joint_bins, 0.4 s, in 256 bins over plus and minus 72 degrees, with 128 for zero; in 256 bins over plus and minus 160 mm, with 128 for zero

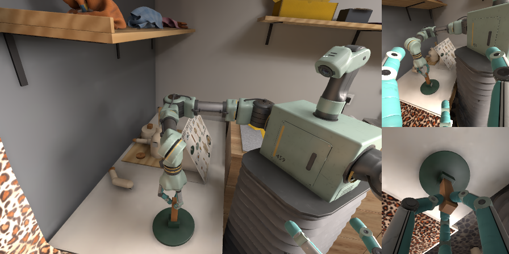R joints 87 42 -95 113 -123 101 66, 442 -182 142, -5 2 -100, -89 44 5, 18, tips 0 -12 145, 17 8 146, -18 9 146. L joints 36 56 -12 107 -61 102 -156, 353 215 405, -28 -96 -7, -90 23 37, 142, tips 0 82 147, 71 -41 147, -71 -41 147. Torso joints 324. Base. Camera 670 281 731, -45 -76 -47, -88 47 8

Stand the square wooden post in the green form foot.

127 128 128 128 127 127 128 5 129 127 129 130 128 129 126 129 129 128 128 128 128 128 128 128 255 128 128 128 128 128 128 128 128 128 128 128 128 128
